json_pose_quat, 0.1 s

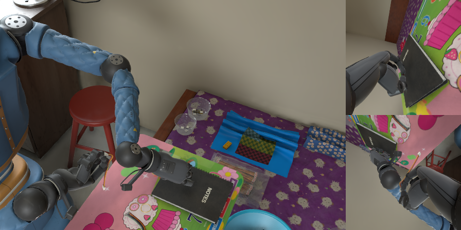R 558 37 466, 22 89 39, -6 41 -91, 0, tips 17 37 109, 24 50 106, 6 44 68, -13 41 60. L 728 178 288, 8 57 -82, -99 -4 -13, 0, tips 17 -35 107, 25 -56 109, 6 -44 67, -13 -41 60. Camera 963 -453 1254, -28 64 -72, 90 43 4
{"right": {"position": [0.558, 0.037, 0.466], "rotation": [0.833, -0.541, 0.112, -0.036], "gripper": 0.000, "thumb": [0.017, 0.037, 0.109], "index": [0.024, 0.050, 0.106], "middle": [0.006, 0.044, 0.068], "ring": [-0.013, 0.041, 0.060]}, "left": {"position": [0.728, 0.178, 0.288], "rotation": [0.248, -0.702, 0.646, 0.170], "gripper": 0.000, "thumb": [0.017, -0.035, 0.107], "index": [0.025, -0.056, 0.109], "middle": [0.006, -0.044, 0.067], "ring": [-0.013, -0.041, 0.060]}}

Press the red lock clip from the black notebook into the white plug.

{"right": {"thumb": [0.018, 0.043, 0.105], "index": [0.024, 0.049, 0.107]}, "left": {"position": [0.728, 0.179, 0.289], "thumb": [0.018, -0.038, 0.106], "index": [0.025, -0.053, 0.107]}}
